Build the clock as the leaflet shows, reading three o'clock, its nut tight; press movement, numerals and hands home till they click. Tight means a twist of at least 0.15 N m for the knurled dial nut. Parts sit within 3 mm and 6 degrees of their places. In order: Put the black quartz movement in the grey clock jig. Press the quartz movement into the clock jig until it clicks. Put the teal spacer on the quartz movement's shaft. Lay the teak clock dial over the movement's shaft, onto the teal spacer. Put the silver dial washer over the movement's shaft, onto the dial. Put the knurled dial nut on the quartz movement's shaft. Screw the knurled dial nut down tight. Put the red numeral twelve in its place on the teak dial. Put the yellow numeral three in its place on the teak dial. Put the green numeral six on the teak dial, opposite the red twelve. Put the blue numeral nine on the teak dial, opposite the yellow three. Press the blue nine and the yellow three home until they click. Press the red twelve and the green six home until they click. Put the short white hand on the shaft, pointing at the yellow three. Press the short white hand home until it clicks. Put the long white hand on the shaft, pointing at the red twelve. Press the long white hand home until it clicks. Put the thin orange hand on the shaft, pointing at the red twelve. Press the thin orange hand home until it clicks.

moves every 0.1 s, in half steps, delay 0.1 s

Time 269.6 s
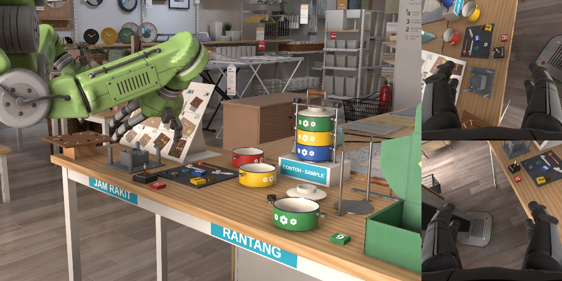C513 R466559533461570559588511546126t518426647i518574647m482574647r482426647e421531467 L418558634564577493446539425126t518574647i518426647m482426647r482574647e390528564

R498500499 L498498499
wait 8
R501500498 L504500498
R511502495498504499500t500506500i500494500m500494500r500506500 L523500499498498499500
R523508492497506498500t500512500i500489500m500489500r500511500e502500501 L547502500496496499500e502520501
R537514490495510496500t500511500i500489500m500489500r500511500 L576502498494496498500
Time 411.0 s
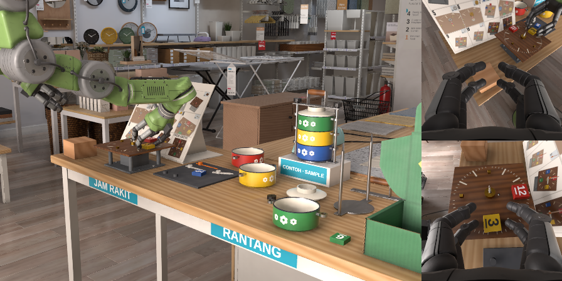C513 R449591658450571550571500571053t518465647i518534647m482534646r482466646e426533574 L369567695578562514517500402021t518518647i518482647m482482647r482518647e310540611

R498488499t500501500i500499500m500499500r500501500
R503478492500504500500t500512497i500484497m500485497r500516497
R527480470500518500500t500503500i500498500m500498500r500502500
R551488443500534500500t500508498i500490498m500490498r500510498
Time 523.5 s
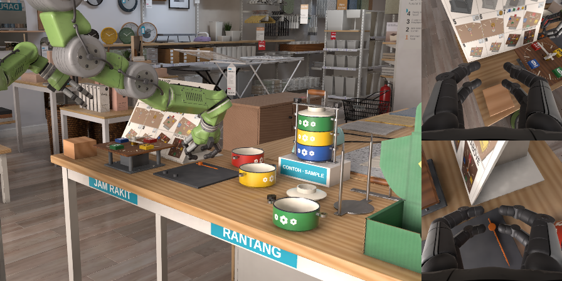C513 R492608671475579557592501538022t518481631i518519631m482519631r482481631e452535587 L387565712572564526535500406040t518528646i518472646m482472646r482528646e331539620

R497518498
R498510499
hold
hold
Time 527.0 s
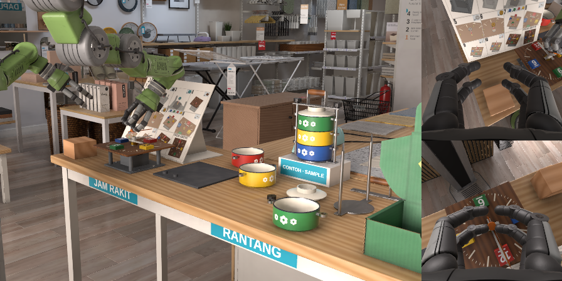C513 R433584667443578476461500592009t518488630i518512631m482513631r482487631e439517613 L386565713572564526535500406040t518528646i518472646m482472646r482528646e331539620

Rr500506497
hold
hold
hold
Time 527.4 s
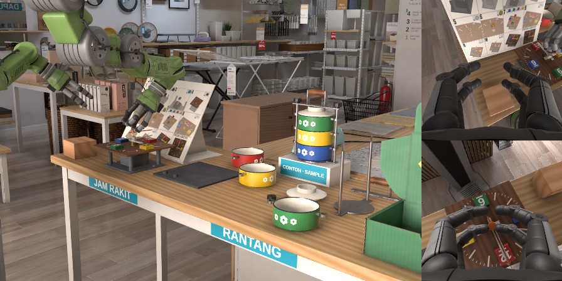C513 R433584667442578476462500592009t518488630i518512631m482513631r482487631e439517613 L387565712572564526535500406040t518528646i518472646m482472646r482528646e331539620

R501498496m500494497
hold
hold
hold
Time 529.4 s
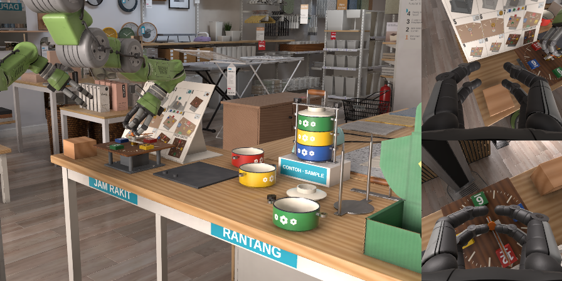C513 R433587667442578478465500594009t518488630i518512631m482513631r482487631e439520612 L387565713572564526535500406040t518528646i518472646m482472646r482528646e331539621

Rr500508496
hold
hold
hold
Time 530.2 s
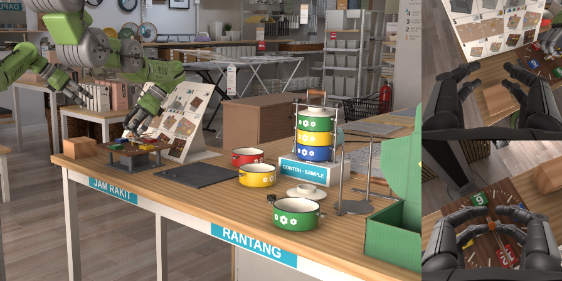C513 R433587667442578478465500594009t518488630i518512631m482513631r482487631e439520612 L387565712572564526535500406040t518528646i518472646m482472646r482528646e331539621

Rt500494500i500506500m500497496r500502496
Rm500498496r500501496
Rm500500496r500500496
Rm500500498r500500498
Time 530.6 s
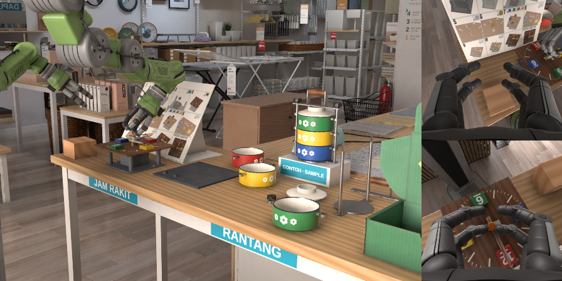C513 R433587667442578478465500594018t518483630i518517631m482513629r482486629e439520612 L387565712572564526535500406040t518528646i518472646m482472646r482528646e331539621

Rm500501499r500499500
Rm500501500
Rm500502501r500498501
Rm500503502r500497502
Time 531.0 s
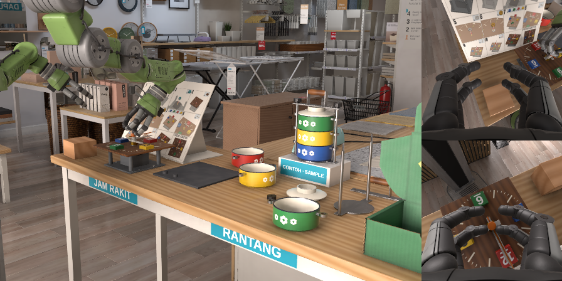C513 R433587667442578478465500594021t518482630i518518631m482514628r482485628e439520612 L387565712572564526535500406040t518528646i518472646m482472646r482528646e331539621

R498494496m500503503r500497502
R498488496r500498502
R496484495
R496482495
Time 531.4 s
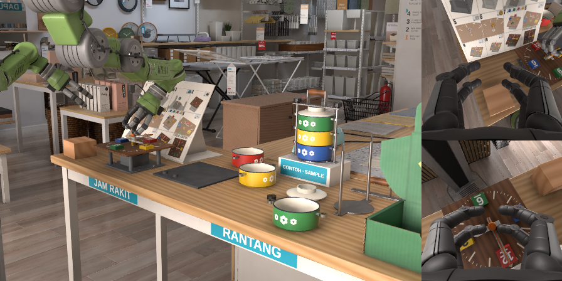C513 R433586667442578478465500594021t518482630i518518631m482517630r482482630e439520612 L387565713572564526535500406040t518528646i518472646m482472646r482528646e331539621

R498486496
hold
hold
hold
Rt500506500i500495500m500495500r500505500
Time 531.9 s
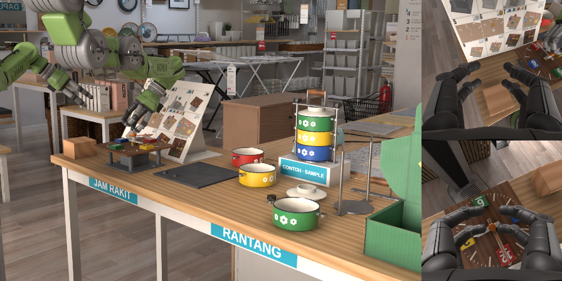C513 R433584667442578478465500594021t518482630i518518631m482517631r482482631e439519611 L387565712572564526535500406040t518528646i518472646m482472646r482528646e331539621

R498498499
Ri500495500m500495500r500505500
Rt500503500i500495500m500495500r500505500
Rt500503500m500497500
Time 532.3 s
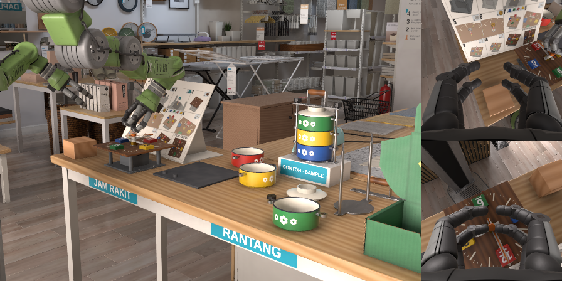C513 R433584667442578478465500594010t518488630i518513631m482513631r482487631e439519611 L387565712572564526535500406040t518528646i518472646m482472646r482528646e331539621

Rt500500499i500496498m500496498r500504498
Rt500507495i500486492m500487492r500513492
Rt500501500i500497499m500498499r500503499
R498500496t500505498i500492496m500492496r500508496
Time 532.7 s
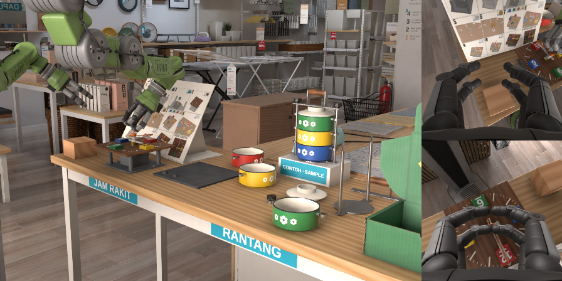C513 R433584667442578478465500594000t518492628i518505627m482506628r482494628e439519611 L387565712572564526535500406040t518528646i518472646m482472646r482528646e331539621

R498506496t500498502i500505503m500504502r500497502
R500514497m500503502
R501520496
R501526496r500498501
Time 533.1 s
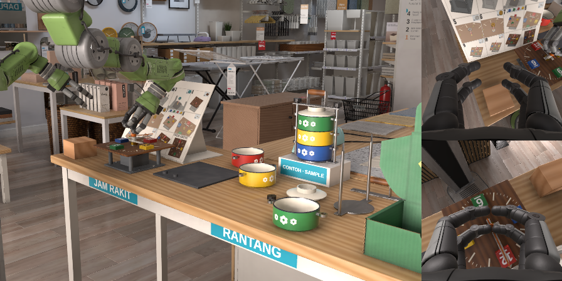C513 R433586667442578478465500594002t518490630i518508630m482508629r482492629e439519612 L387565712572564526535500406040t518528646i518472646m482472646r482528646e331539621

R499534494m500502502r500498502
R502542494m500503503
R502546494m500504504r500499505
R503548492m500505506r500500506
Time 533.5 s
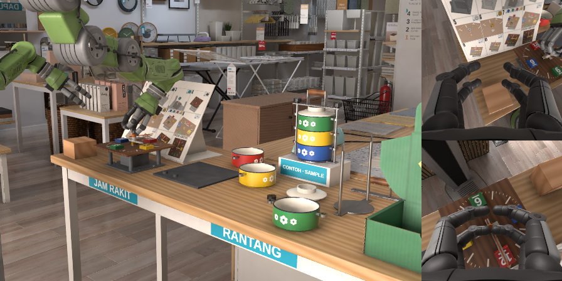C513 R432587668443580480465498594004t518490630i518509630m482507626r482490626e439520613 L385564711572564527535500406040t518528646i518472646m482472646r482528646e331539621

Rm500506507r500500508
R509508509499500502500t500499500i500502500m500508508r500498509 L510508510
Rm500510509r500498510
Rm500509506r500497507
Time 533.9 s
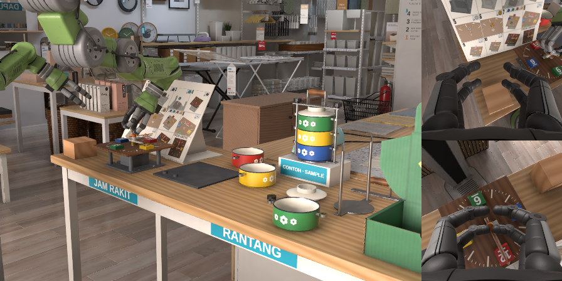C513 R433586669446582482466499594005t518489630i518510630m482511632r482489630e438521612 L386565712572564526535500406040t518528646i518472646m482472646r482528646e331539621

Rm500500499
Rm500496496 L498496496
R491504489r500495506
R491502491
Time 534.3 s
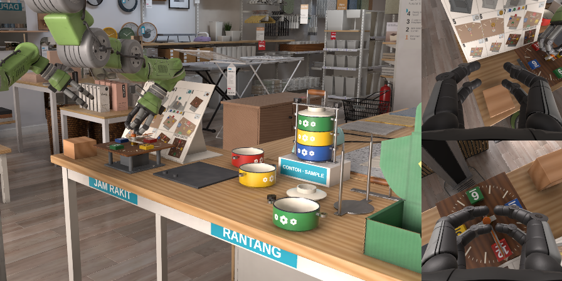C513 R435587670445581481466499594006t518489630i518511630m482513632r482492630e439520612 L387566713572564526535500406040t518528646i518472646m482472646r482528646e331539621

Rr500492506
R490500490r500491506
R486492485498500503500r500491506
R484486481496500505500r500490505
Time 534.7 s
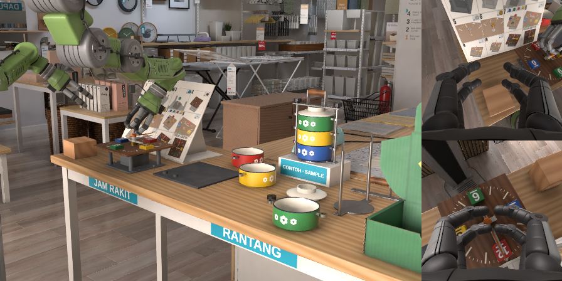C513 R434586670444581481465499594006t518489630i518511630m482512631r482492631e439520612 L387566713572564526535500406040t518528646i518472646m482472646r482528646e331539620

R484482478495500506500
R490484483r500494502
Rr500502497
R501498496499500502500r500505495
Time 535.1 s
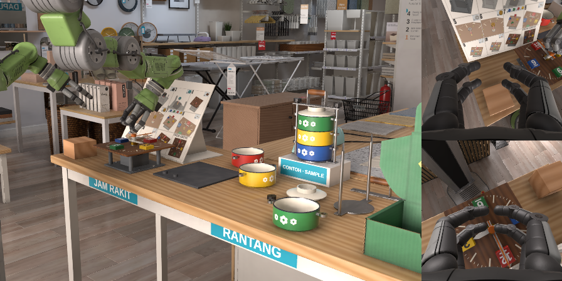C513 R432583667442579479466500594006t518489630i518511630m482512631r482483636e438519610 L386565712572564526535500406040t518528646i518472646m482472646r482528646e331539620

R500500497r500505496
Rr500503498
R498492496t500494500i500506500m500505500r500496499
R498484496t500489500i500511500m500511500r500490499
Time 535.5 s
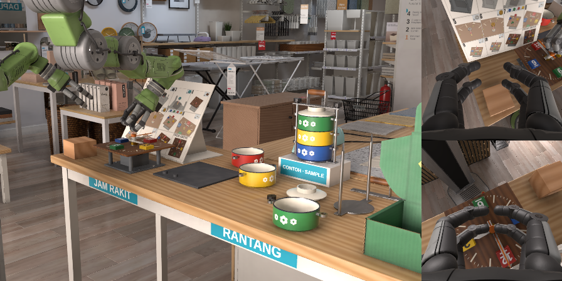C513 R432583667441578478466500594007t518489630i518511630m482512630r482488631e438518610 L387566713572564526535500406040t518528646i518472646m482472646r482528646e331539620

R506472492499506502500t500485500i500516500m500516500r500485500e505496494
R521458485499518504500t500483502i500518502m500518502r500482502e512494477 Le500502503
R540454475500532507500t500485507i500517508m500517508r500483508
R560466464497548510500t500489508e527512438
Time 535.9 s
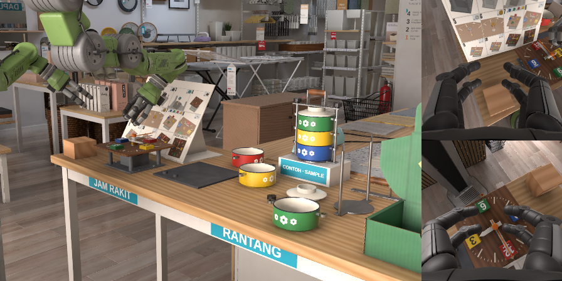C513 R435576665438577484475499597043t518470632i518529632m482529632r482471632e439517607 L387565713572564526535500406040t518528646i518472646m482472646r482528646e331539620

R572478455498560513500r500494505
R576480453499562514500
R577480455501562516500
R576482456502562514500
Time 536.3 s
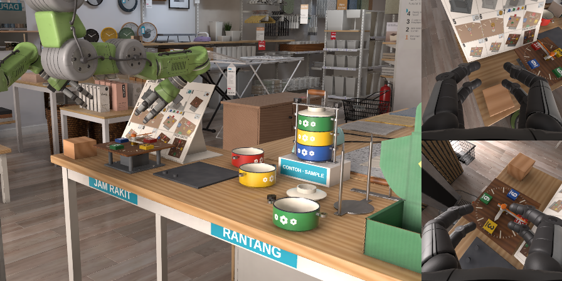C513 R450570657431571513518500598060t518462639i518538638m482538638r482462639e444520592 L387565712572564526535500406040t518528646i518472646m482472646r482528646e331540621

R566484459503556512500
R553486467504544508500
R532490479504528505500
R514496491500512503500
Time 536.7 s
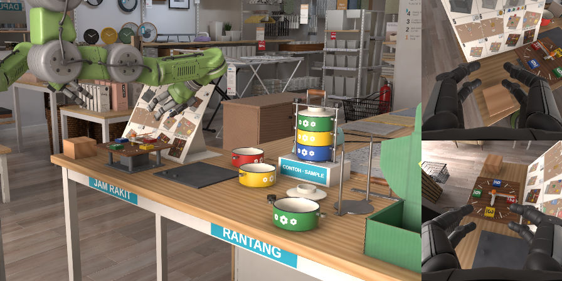C513 R464567650436565541554500584060t518462639i518538638m482538638r482462639e444523577 L387565712572564526535500406040t518528646i518472646m482472646r482528646e331540621

hold
hold
hold
hold
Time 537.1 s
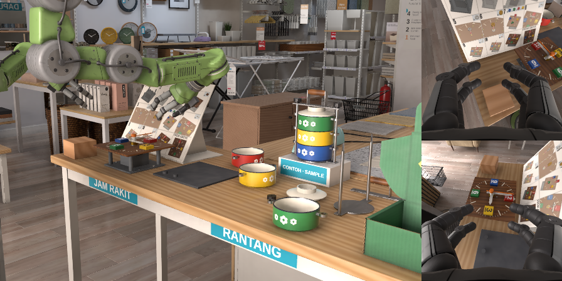C513 R465567650436564543556501583060t518462639i518538638m482538638r482462639e444523576 L387566712572564526535500406040t518528646i518472646m482472646r482528646e331540621

hold
hold
hold
hold
hold
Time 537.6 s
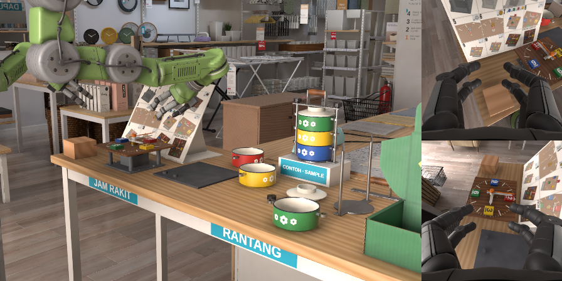C513 R465567650436564543556501583060t518462639i518538638m482538638r482462639e444523576 L387565712572564526535500406040t518528646i518472646m482472646r482528646e331540621

hold
hold
hold
hold
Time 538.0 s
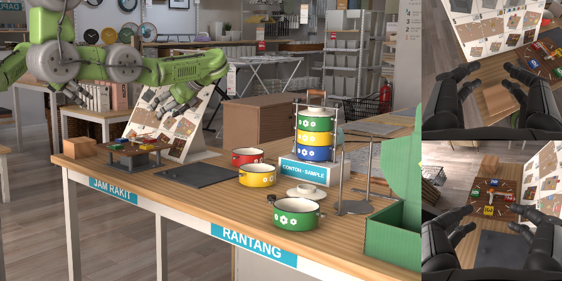C513 R465567650436564543556501583060t518462639i518538638m482538638r482462639e444523576 L387565712572564526535500406040t518528646i518472646m482472646r482528646e331540621

hold
hold
hold
hold
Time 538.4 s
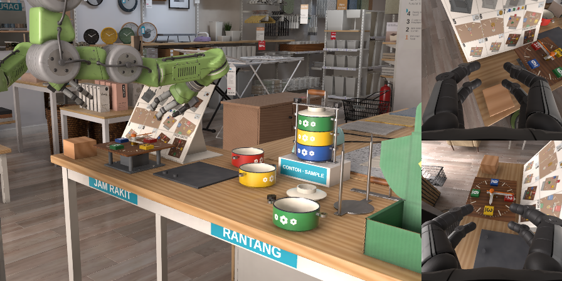C513 R465567650436564543556501583060t518462639i518538638m482538638r482462639e444523576 L387565712572564526535500406040t518528646i518472646m482472646r482528646e331540621

done
